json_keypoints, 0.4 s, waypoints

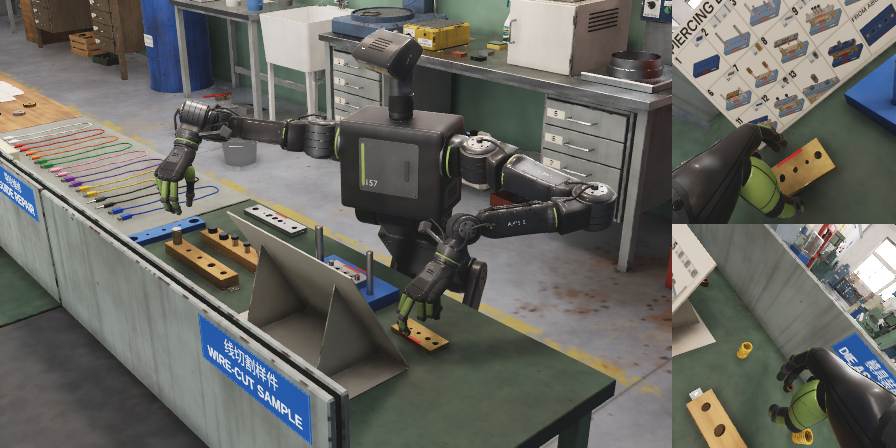R 435 -393 214, 0 1 -100, 100 -1 0, 34, tips 15 22 125, 24 72 125, 7 71 125, -10 40 66, -22 39 59. L 431 224 43, 0 0 -100, -90 44 0, 75, tips 15 -2 124, 23 -92 126, 6 -92 125, -10 -40 66, -21 -39 59. Base. Camera 1825 773 939, -81 -43 -41, -46 89 -3
{"right": {"points": [435.5, -394.2, 333.6, 408.5, -392.9, 213.6, 462.5, -393.5, 213.6], "thumb": [15.3, 22.4, 124.8], "index": [23.9, 71.7, 125.4], "middle": [6.7, 71.1, 125.3], "ring": [-9.6, 40.1, 65.7], "little": [-21.5, 39.4, 59.1]}, "left": {"points": [431.3, 224.6, 163.4, 388.2, 245.1, 43.4, 474.0, 203.3, 43.4], "thumb": [14.5, -1.5, 124.0], "index": [23.5, -92.2, 125.7], "middle": [6.0, -91.8, 125.3], "ring": [-9.8, -39.8, 66.1], "little": [-21.4, -38.7, 59.4]}, "base": [0.0, 0.0, 0.000]}

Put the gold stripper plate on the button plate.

{"right": {"points": [435.5, -394.3, 333.6, 408.6, -392.9, 213.6, 462.4, -393.6, 213.6], "thumb": [15.1, 21.6, 124.8], "index": [23.9, 71.6, 125.4], "middle": [6.6, 71.9, 125.3], "ring": [-9.7, 40.0, 65.7], "little": [-21.3, 39.4, 59.1]}, "left": {"points": [434.9, 224.0, 135.7, 391.9, 245.9, 15.9, 477.0, 202.9, 15.4], "thumb": [14.6, -1.6, 124.0], "index": [23.4, -91.8, 125.6], "middle": [6.0, -92.0, 125.3], "ring": [-9.9, -39.8, 66.2], "little": [-21.0, -38.9, 58.8]}}
